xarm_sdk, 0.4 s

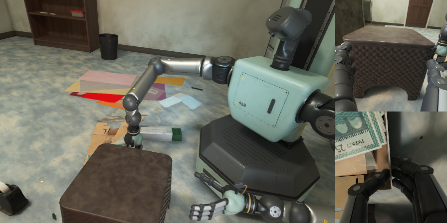R 468 -383 56, 0 0 -100, -85 52 0, 0, tips 0 -9 144, 23 6 146, 0 6 146, -23 6 146. L 475 83 267, 69 -72 -1, -72 -69 0, 126, tips 0 76 145, 23 -74 147, 0 -74 147, -23 -74 147. Camera 857 370 841, -53 -68 -51, -81 57 8
right.set_servo_cartesian([468.5, -382.8, 55.6, 179.8, 0.0, -121.5])
right.set_gripper_position(0)
right.move_thumb(0.0, -8.9, 144.2)
right.move_index(23.0, 6.3, 146.2)
right.move_middle(0.0, 6.1, 146.3)
right.move_ring(-23.0, 6.0, 146.2)
left.set_servo_cartesian([475.2, 83.1, 266.8, 156.4, -89.5, -22.6])
left.set_gripper_position(850)
left.move_thumb(0.0, 75.7, 144.9)
left.move_index(23.0, -74.1, 146.5)
left.move_middle(0.0, -74.1, 146.5)
left.move_ring(-23.0, -74.1, 146.5)

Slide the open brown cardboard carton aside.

right.set_servo_cartesian([452.7, -378.7, 55.7, 179.7, 0.0, -117.7])
right.move_thumb(0.0, 1.9, 139.4)
right.move_index(23.0, 0.6, 143.8)
right.move_middle(0.0, 0.9, 143.9)
right.move_ring(-23.0, 0.7, 144.0)
